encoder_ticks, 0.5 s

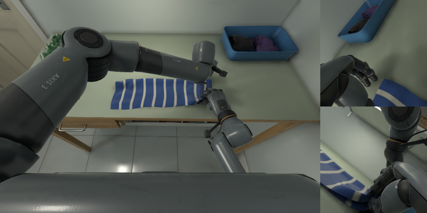R joints -31 20 -19 122 -20 -9 29, 473 -196 831, 64 15 -75, 73 16 66, 0, tips 14 42 122, 24 52 125, 6 56 126, -13 48 121. L joints 86 9 -98 72 56 -44 66, 580 -213 840, -3 2 -100, -82 58 4, 54, tips 17 -11 124, 27 -82 125, 6 -82 125, -16 -82 121. Torso joints 634. Base. Head 0 60. Camera 116 0 1372, 50 0 -87, 0 -100 0
1694,2273,1831,3433,1824,1947,2382,0,14,42,122,24,52,125,6,56,126,-13,48,121,3025,2154,930,2868,2687,1550,2794,54,17,-11,124,27,-82,125,6,-82,125,-16,-82,121,634,0,0,2048,2049,2733

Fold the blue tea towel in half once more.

1695,2273,1831,3432,1825,1948,2382,0,20,67,110,23,35,116,6,45,120,-12,48,121,2996,2120,918,2817,2670,1570,2792,54,17,-11,124,26,-82,125,6,-82,125,-16,-82,121,634,0,0,2048,2049,2733
